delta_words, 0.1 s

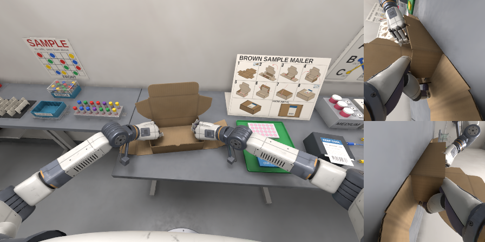R 83 592 441, -13 61 78, -99 -6 -12, 0, tips 15 39 123, 22 51 124, 4 52 125, -12 54 121, -28 53 110. L -139 608 421, -6 81 58, -99 1 -12, 14, tips 14 -23 109, 18 -60 107, 7 -44 68, -10 -43 57, -22 -41 53. Base. Head 3 50. Camera 619, 0 77 64, 100 0 0

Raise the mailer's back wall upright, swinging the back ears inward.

R right 1 down 2 away 1 tipaway 0t503526487i498487494m501494496r500497499l503496498 L up 3 tipnear 2 ccw 1 tipright 1 open 1t506501497i499496501m500501505r500502513l501502504 B500500500
